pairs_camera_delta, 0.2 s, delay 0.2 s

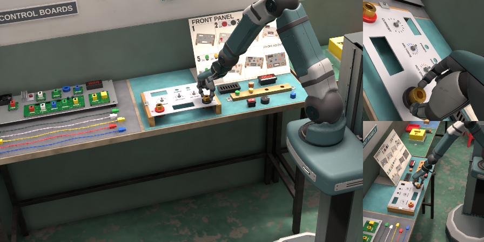R 100 -98 1995, 6 83 55, -62 -40 68, 15, tips 12 27 124, 18 69 125, 7 45 69. Base. Camera 1117, -6 -83 -56

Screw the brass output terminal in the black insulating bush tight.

position x=+0 y=+0 z=+0 rotation rx=+0.0 ry=+0.1 rz=+0.0 grip=-15 thumb thumb_x=-9 thumb_y=+13 thumb_z=-1 index index_x=+9 index_y=-13 index_z=-1 middle middle_x=+0 middle_y=+0 middle_z=-1 | base forward=+0 left=+0 turn_left=+0.0
